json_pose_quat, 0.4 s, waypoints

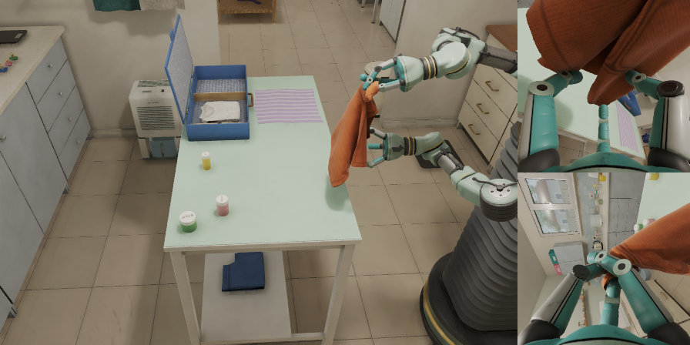R 732 -40 1290, 97 0 -26, -23 50 -84, 21, tips 0 11 140, 1 -19 140, 25 7 133. L 703 -104 1021, 98 -14 -10, 9 -10 99, 70, tips 0 43 146, 37 -22 147, -37 -22 147. Base. Camera 1054 952 1855, -2 -75 -66, -100 4 -1
{"right": {"position": [0.732, -0.040, 1.290], "rotation": [0.528, -0.398, 0.686, -0.303], "gripper": 0.021, "thumb": [0.000, 0.011, 0.140], "index": [0.001, -0.019, 0.140], "middle": [0.025, 0.007, 0.133]}, "left": {"position": [0.703, -0.104, 1.021], "rotation": [0.486, 0.580, 0.463, 0.460], "gripper": 0.070, "thumb": [0.000, 0.043, 0.146], "index": [0.037, -0.022, 0.147], "middle": [-0.037, -0.022, 0.147]}, "base": [0.000, 0.000, 0.000]}

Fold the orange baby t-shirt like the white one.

{"right": {"gripper": 0.022, "thumb": [0.000, 0.015, 0.137], "index": [-0.019, -0.011, 0.131], "middle": [0.018, -0.010, 0.132]}, "left": {"index": [0.037, -0.021, 0.147], "middle": [-0.038, -0.022, 0.146]}}
